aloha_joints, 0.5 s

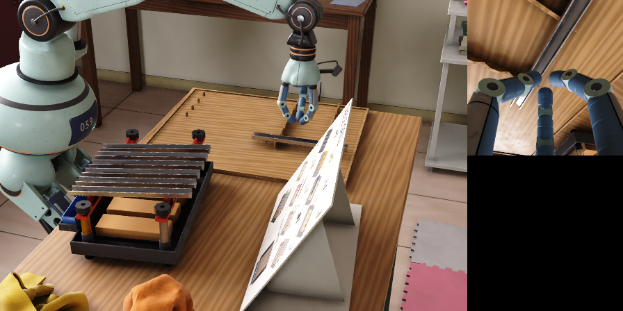R joints 1 54 42 -6 74 89, 660 -34 873, 0 -10 -100, 3 -99 10, 11, tips 0 -14 147, 12 7 146, -12 7 146. Torso joints 211. Base. Camera 996 -1479 1585, -29 83 -48, 95 33 -1
[0.015, 0.940, 0.737, -0.098, 1.284, 1.549, 0.08, 0.000, -0.014, 0.147, 0.012, 0.007, 0.146, -0.012, 0.007, 0.146, 0.211, 0.000, 0.000, 0.000]

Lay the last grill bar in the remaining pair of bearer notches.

[0.009, 0.973, 0.704, -0.092, 1.282, 1.554, 0.08, 0.000, -0.014, 0.147, 0.012, 0.007, 0.146, -0.012, 0.007, 0.146, 0.211, 0.000, 0.000, 0.000]
